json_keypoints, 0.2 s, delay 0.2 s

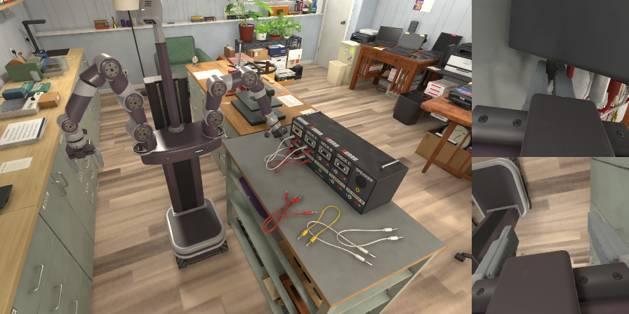R 149 -438 179, 0 0 -100, 0 -100 0, 94. L 208 596 48, 57 38 -73, 78 2 62, 12. Base. Camera 1182 -150 889, -73 30 -62, 39 92 0
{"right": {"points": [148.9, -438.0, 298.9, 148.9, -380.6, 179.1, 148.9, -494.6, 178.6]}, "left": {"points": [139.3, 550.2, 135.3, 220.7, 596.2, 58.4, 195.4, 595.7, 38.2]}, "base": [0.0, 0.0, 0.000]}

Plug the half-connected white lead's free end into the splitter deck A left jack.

{"right": {"points": [149.2, -436.6, 299.5, 149.2, -379.3, 179.6, 149.1, -493.3, 179.4]}, "left": {"points": [139.8, 553.2, 134.7, 215.8, 601.4, 54.7, 200.2, 601.1, 42.2]}}
